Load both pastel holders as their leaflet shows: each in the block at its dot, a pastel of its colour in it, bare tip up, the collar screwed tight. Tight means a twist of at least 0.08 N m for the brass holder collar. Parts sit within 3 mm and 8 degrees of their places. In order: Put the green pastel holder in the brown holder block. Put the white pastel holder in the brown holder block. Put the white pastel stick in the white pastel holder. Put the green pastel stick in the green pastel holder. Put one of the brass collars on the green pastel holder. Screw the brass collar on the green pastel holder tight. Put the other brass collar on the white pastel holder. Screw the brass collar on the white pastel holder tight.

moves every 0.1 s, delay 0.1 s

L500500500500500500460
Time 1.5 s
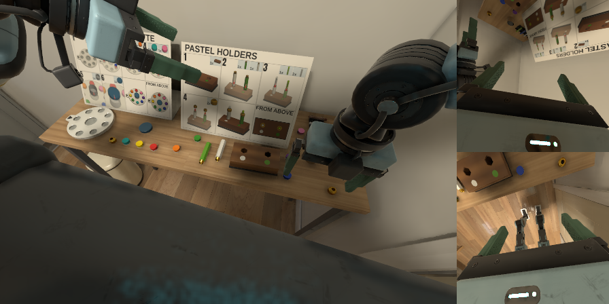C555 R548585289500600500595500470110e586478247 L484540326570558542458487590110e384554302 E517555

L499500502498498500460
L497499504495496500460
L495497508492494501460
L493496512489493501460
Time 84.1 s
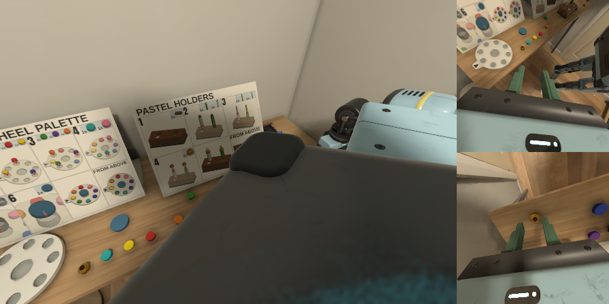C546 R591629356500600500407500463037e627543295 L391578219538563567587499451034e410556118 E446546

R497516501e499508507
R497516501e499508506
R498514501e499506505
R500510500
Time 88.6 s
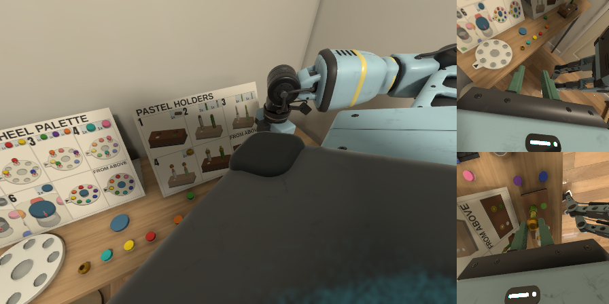C546 R534604347500600500547500412023e608538330 L391578219538563567587499451034e410556118 E446546

R500500500
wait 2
R501502500
R502504499
R502505499
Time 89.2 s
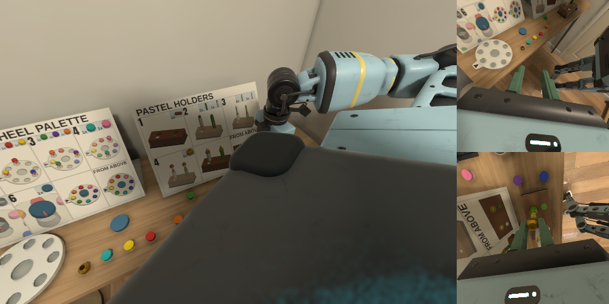C546 R534605347500600501547500412023e609538329 L391578219538563567587499451034e410556118 E446546

R501506500
R500506500
R500505500e499504501
R500505500
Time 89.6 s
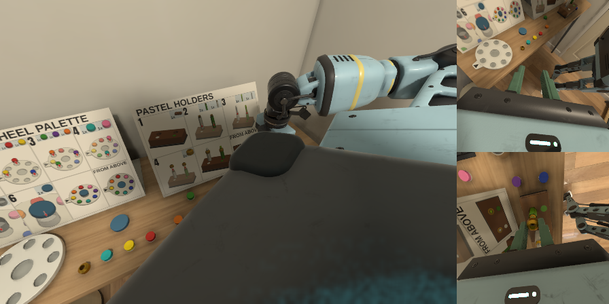C546 R535608347500600500547500412023e608538329 L391579219538563567587499452034e410556118 E446546

R500505500
R500505500499500502500
R500505500498500504500
R501504500499500505500
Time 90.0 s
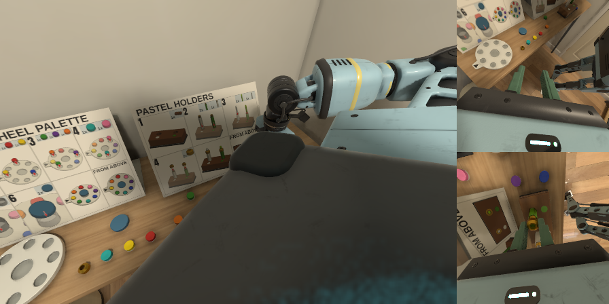C546 R535610347500600500547500412023e609538329 L391578219538563567587499452034e410556118 E446546

R501503500499500505500
R501502500
R501502500
R501503500
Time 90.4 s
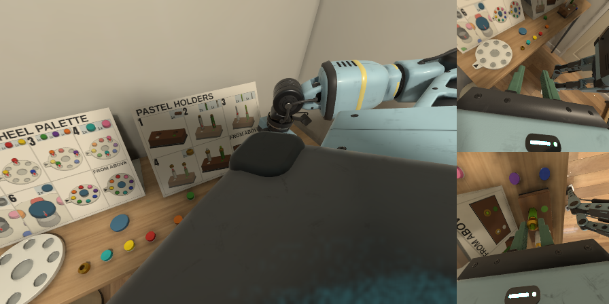C546 R535612347493600498547502412023e611537327 L391578219538563567587499451034e410556118 E446546

R500503500
R500502500500500498500
R500502500501500496500
R499502500502500495500
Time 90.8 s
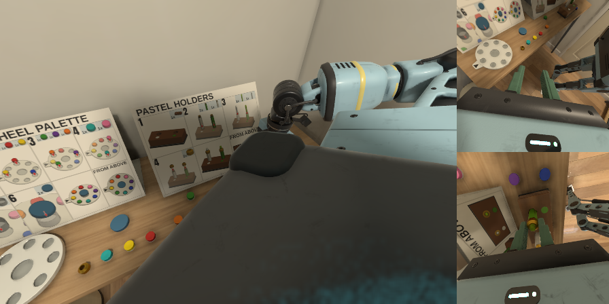C546 R535613347493600498547502412023e610537327 L391578219538563567587499451034e410556118 E446546

R499502500502500495500
R500503500
R501504500
R500500500
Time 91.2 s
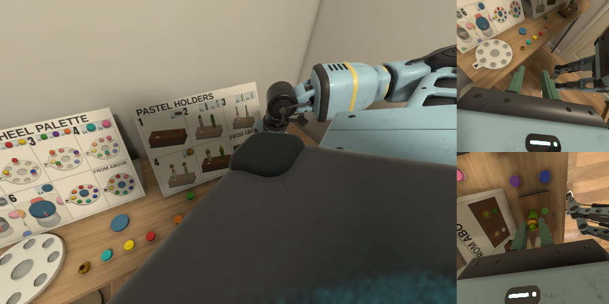C546 R535614347500600500547501412022e608538330 L391579219538563567587499452034e410556118 E446546

hold
hold
R501500500
hold
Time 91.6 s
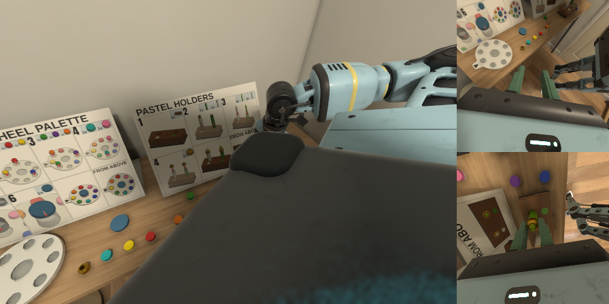C546 R535614347500600500547500412022e608538330 L391579219538563567587499451034e410556118 E446546

hold
R501500500500500499500
R500500500500503498500
R500501500500521499500
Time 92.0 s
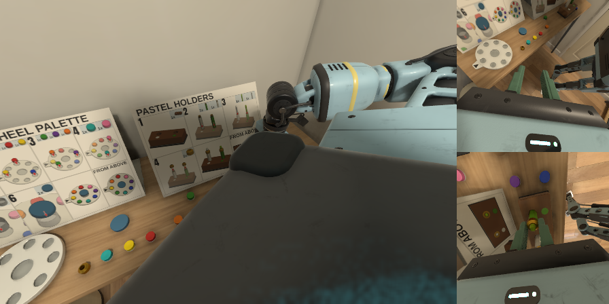C546 R535614347500600500547500412022e608538330 L391578219538563567587499451034e410556118 E446546

R500501500500540500500
R500502499500549500500
R500502499500551500500
R500502499499551500500e501503500
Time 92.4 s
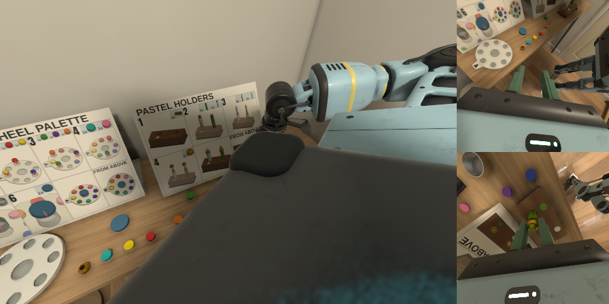C546 R535614347501600500500500400022e607538331 L391578219538563567587499451034e410556118 E446546

R500502499499551500500
R500502499500551500500
R500502499500551500500
R500502499500551500500e500502500
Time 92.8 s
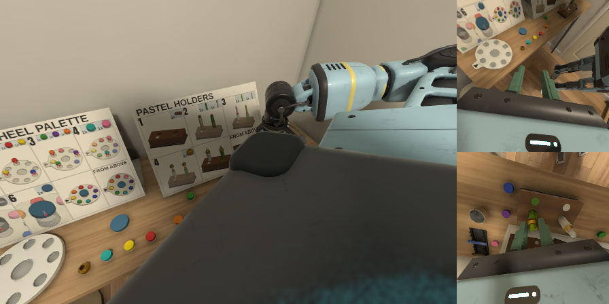C546 R535614347501600499430500429022e607539331 L391578219538563567587499451034e410556118 E446546

R500502499500551501500
R500502499500551501500
R499502499499551500500
R499502499499551500500e499503501
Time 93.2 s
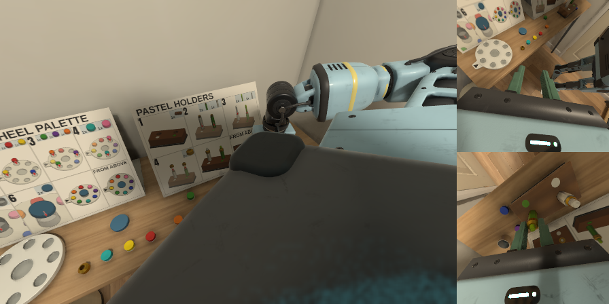C546 R535614347500600500400500498022e608538330 L391578219538563567587499451034e410556118 E446546

R499502500500550500500
R499502500500550500500
R499502500500551501500e502502499
R500502500500551501500
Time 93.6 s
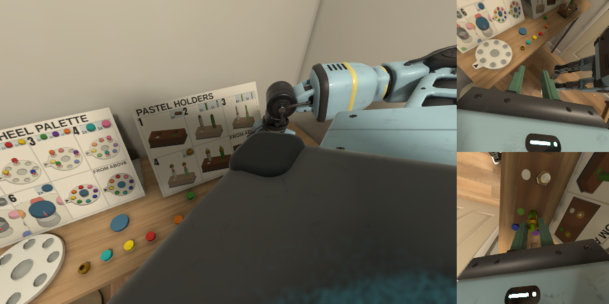C546 R535614347500600500426500567022e608539331 L391578219538563567587499451034e410556118 E446546

R500502500500547501510
R499502500500530500508
hold
hold
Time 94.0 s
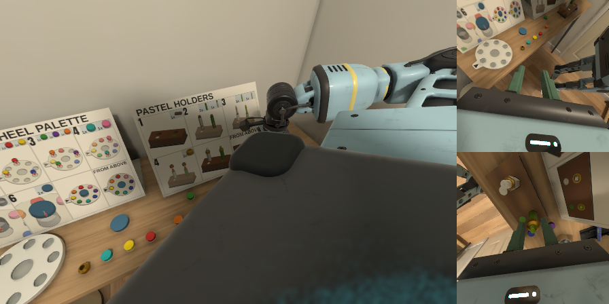C546 R535614347499600500479499598032e608539330 L391579219538563567587499452034e410556118 E446546

R500500500500500500500
hold
R500500500
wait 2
R501500500500478500500
R501500500500455500500e501501499
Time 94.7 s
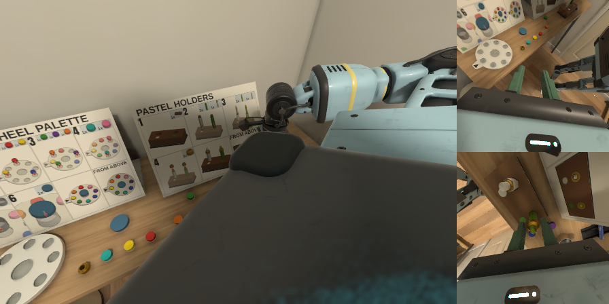C546 R535614347499600500482500598030e608539331 L391579219538563567587499451034e410556118 E446546

R500500500500448500500
R500500500500447500500
R500500499500447500500
R500500500500447500500e500501500
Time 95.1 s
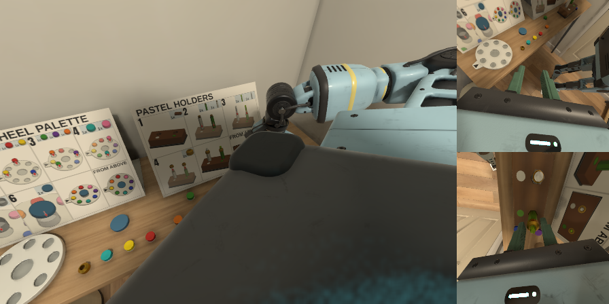C546 R535614347499600500421499561030e608539331 L391579219538563567587499452034e410556118 E446546

R500500500500447499500
R500500500500447499500
R500500500500447500500
R500500500500447500500e500502500
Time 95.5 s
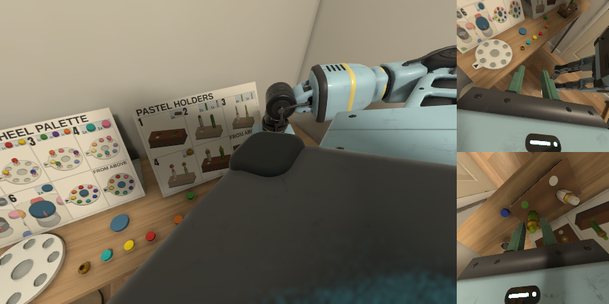C546 R535614347500600499401500486030e607539331 L391579219538563567587499451034e410556118 E446546

R500500500500447500500
R500500500499447500500
R500500500500447500500
R500500500500447500500e500501500
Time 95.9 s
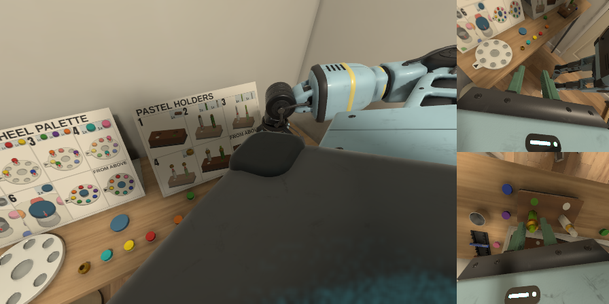C546 R535614347500600499441500419030e607539331 L391578219538563567587499451034e410556118 E446546

R500500500500447500500
R500500500500447500500
R501500500500447499500
R500500501500446500500e500501500
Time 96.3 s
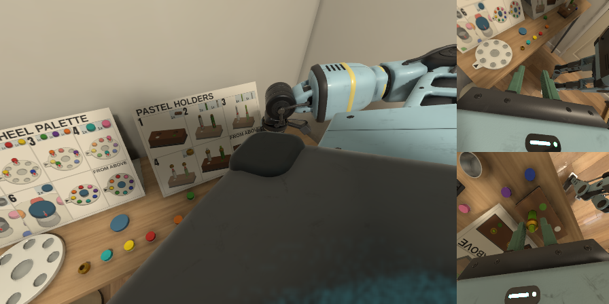C546 R535614347501600500518500402030e607538331 L391578219538563567587499451034e410556118 E446546

R500500500500446500500
R500500500500447500500
R500500500500447499500
R500500500500447499500e500501500
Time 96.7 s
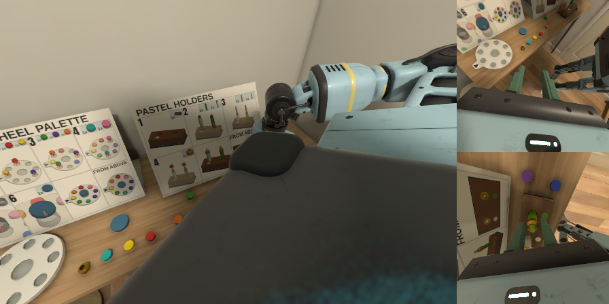C546 R535614347501600501584500445030e607538331 L391579219538563567587499452034e410556118 E446546

R500500500500447500500
R500500500499447500500
R500500500500447500500
R500500500500447500500e501501499
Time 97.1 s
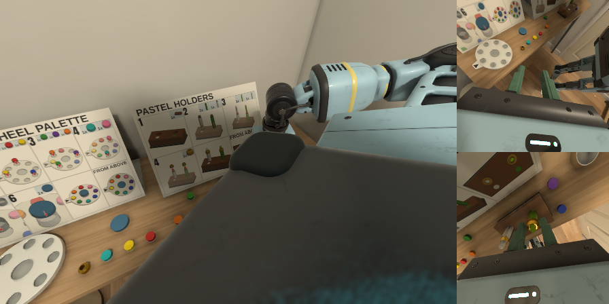C546 R535614347500600501598500522030e607537331 L391579219538563567587499451034e410556118 E446546

R500500500500447499500
R500500500500450499500
R500500500500469500500
R500500500500490500500
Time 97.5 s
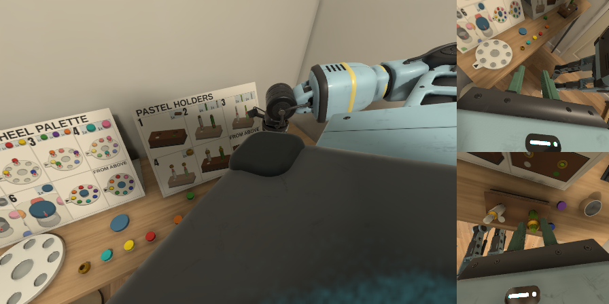C546 R535615347500600501554499584030e607537331 L391579219538563567587499452034e409556118 E446546

R500500500
R500500500500500500469
hold
hold
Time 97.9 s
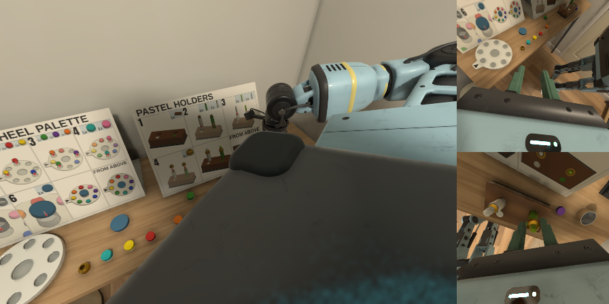C546 R535614347499600501545499589028e607537331 L391579219538563567587499452034e410556118 E446546

hold
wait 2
R500500500500522500500
R500500500500545500500e501504500
R500500500500553500500
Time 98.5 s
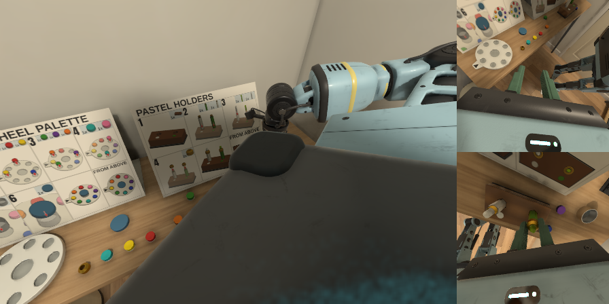C546 R535614347499600501557499582022e607537331 L391579219538563567587499451034e410556118 E446546

R500500500500552500500
R500500500500553500500
R500500500500553500500
R500500500500553500500e499503501
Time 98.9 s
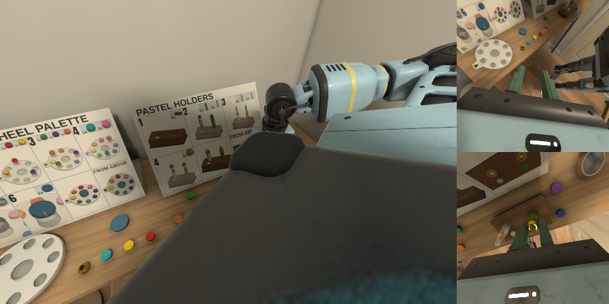C546 R535614347500600501599499517022e607538331 L391579219538563567587499451034e410556118 E446546

R500500500500553500500
R500500500500553501500
R500500499500554501500e501502499
R500500499500554500500
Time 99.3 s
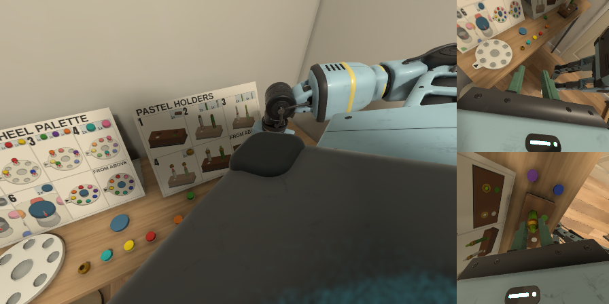C546 R535614347501600500581500441022e607538331 L391578219538563567587499451034e410556118 E446546

R500500499500553500500
R500500500500552500500
R500500500500553500500
R500500499500554500500e501503500
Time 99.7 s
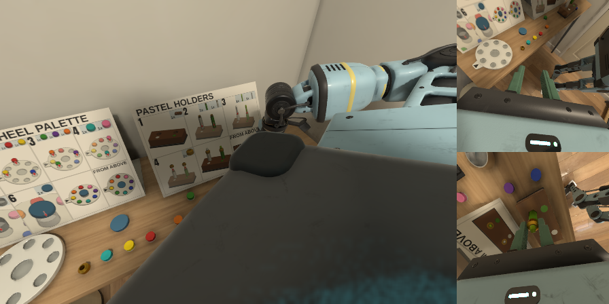C546 R535614347501600500514500401022e607538331 L391578219538563567587499451034e410556118 E446546

R500500499500553500500
R500500499500552500500
R500500499500553500500
R500500500500553500500e501502499
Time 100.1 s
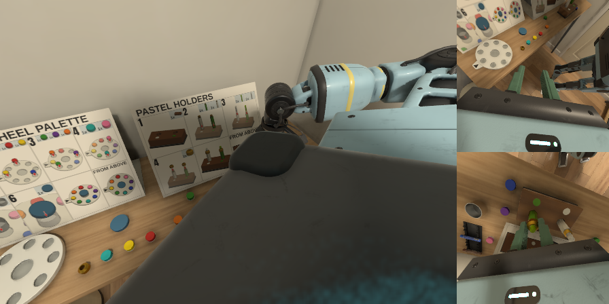C546 R535615347501600499438500422022e607539331 L391579219538563567587499452034e409556118 E446546

R500500500500553500500
R500500500500553501500
R500500500500554501500
R500500500500553500500e500502500
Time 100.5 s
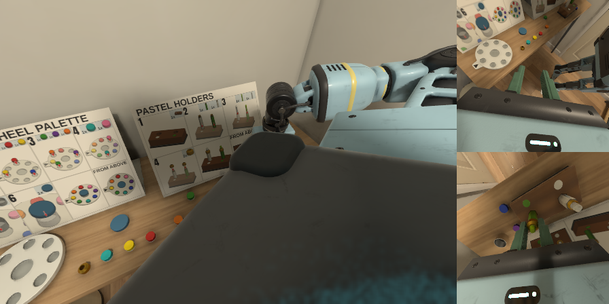C546 R535614347500600499400500490022e608539331 L391578219538563567587499451034e410556118 E446546

R499500500500553500500
R499500500500553500500
R500500500500554500500
R500500500500553501500e502503498
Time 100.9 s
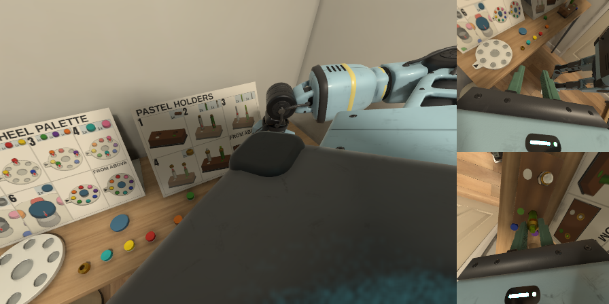C546 R535615347499600499418500557022e608539331 L391579219538563567587499451034e410556118 E446546

R500500500500549501510
R500500500500531500509
hold
hold
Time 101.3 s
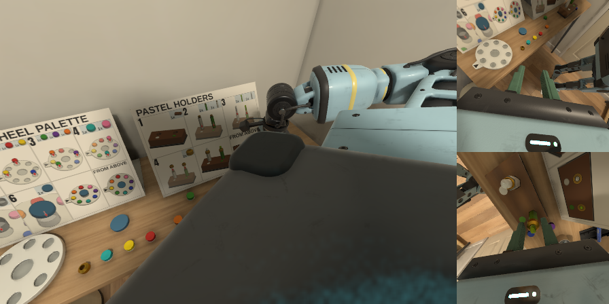C546 R535615347499600500480500598032e608540330 L391579219538563567587499452034e409556118 E446546

R500500500500500500500
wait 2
R500500500500477500500
R500500500500455500500
R500500500500448500500e500501500
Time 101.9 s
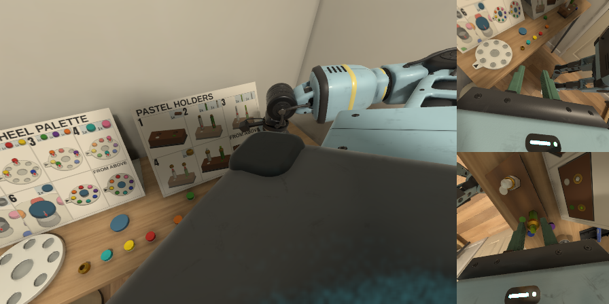C546 R535615347499600500477500597031e608540330 L391579219538563567587499451034e410556118 E446546

R500500500500447500500
R500500500500447500500
R500500500500447499500
R500500500500446500500e500502500
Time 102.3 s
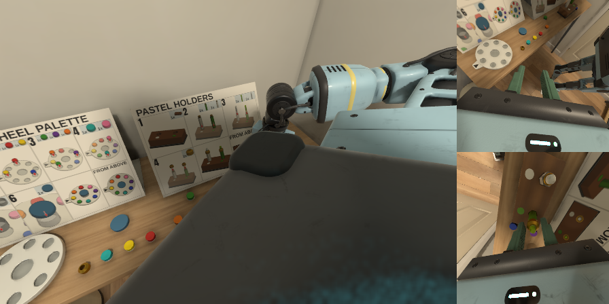C546 R535615347499600499410499544031e608539331 L391579219538563567587499452034e409556118 E446546

R500500500500446500500
R500500500500447500500
R500500499500447500500
R500500500500447500500
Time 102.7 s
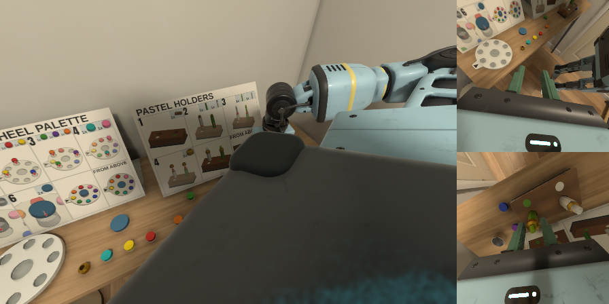C546 R535614347500600499406500466031e607539331 L391578219538563567587499451034e410556118 E446546

R500500500500448500500e501502500
R500500500500447500500
R500500500500446500500
R500500500500447499500
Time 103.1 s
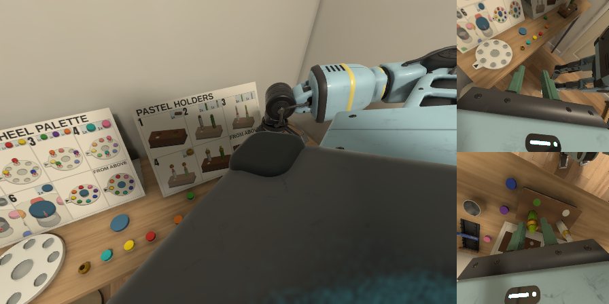C546 R535615347500600499459500409031e607539331 L391579219538563567587499451034e410556118 E446546

R500500500500447500500e499501500
R500500500500447500500
R500500500500447500500
R500500500500447500500
